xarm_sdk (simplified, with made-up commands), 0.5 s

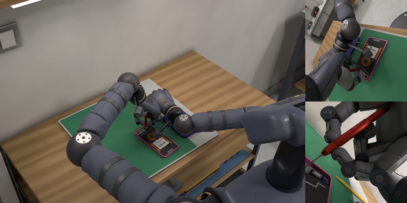R 721 29 835, 77 -5 -64, 62 31 72, 0, tips 35 65 102, 21 42 64, 5 40 64, -10 38 59, -22 38 55. L 598 107 843, 13 20 -97, 10 97 22, 0, tips 18 -36 107, 19 -57 108, 6 -45 63, -10 -43 56, -22 -42 51. Base. Camera -283 470 1796, 69 -31 -66, -39 -92 2
right.set_servo_cartesian([720.7, 29.2, 834.8, 131.3, 15.3, 99.6])
right.set_gripper_position(0)
right.move_thumb(34.7, 65.1, 102.0)
right.move_index(20.7, 41.7, 63.9)
right.move_middle(5.4, 40.0, 64.2)
right.move_ring(-9.9, 38.0, 59.0)
right.move_little(-22.1, 37.8, 54.8)
left.set_servo_cartesian([597.6, 107.2, 843.3, 167.4, 6.2, 172.8])
left.set_gripper_position(0)
left.move_thumb(18.0, -36.4, 106.6)
left.move_index(18.9, -57.2, 108.0)
left.move_middle(5.9, -45.1, 63.1)
left.move_ring(-10.3, -42.7, 55.7)
left.move_little(-22.1, -41.8, 51.1)
base.move(0.0, 0.0, 0.0)

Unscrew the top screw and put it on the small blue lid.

right.set_servo_cartesian([720.9, 29.2, 834.6, 131.3, 15.3, 99.6])
right.move_thumb(34.3, 65.5, 101.7)
right.move_index(20.6, 41.7, 64.5)
right.move_middle(5.4, 39.7, 64.3)
right.move_ring(-9.9, 38.0, 58.9)
right.move_little(-21.8, 37.4, 55.0)
left.set_servo_cartesian([597.3, 108.2, 840.9, 167.4, 6.2, 177.5])
left.move_thumb(18.8, -44.1, 102.6)
left.move_index(19.7, -52.1, 105.3)
left.move_middle(6.0, -45.0, 63.0)
left.move_ring(-10.6, -42.1, 56.2)
left.move_little(-21.7, -41.7, 51.2)
